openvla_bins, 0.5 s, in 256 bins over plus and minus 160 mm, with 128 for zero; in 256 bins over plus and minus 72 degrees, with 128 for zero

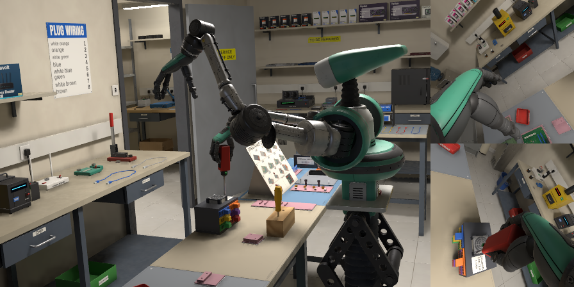R 36 67 2247, 6 98 20, -91 14 -40, 35, tips 17 21 124, 22 71 125, 5 72 125, -12 63 121, -28 67 109. L -118 -151 1665, 6 98 18, 92 2 -40, 96, tips 15 12 123, 21 -106 124, 4 -106 125, -13 -107 122, -28 -104 102. Base. Camera 763, -6 -98 -18

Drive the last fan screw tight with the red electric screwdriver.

128 128 128 128 130 128 53 128 128 128 128 128 128 128 128 128 128 128 129 128 128 128 128 128 128 128 128 128 255 128 128 128 128 128 128 128 128 128 128 128 128 128 128 128 128 128 128
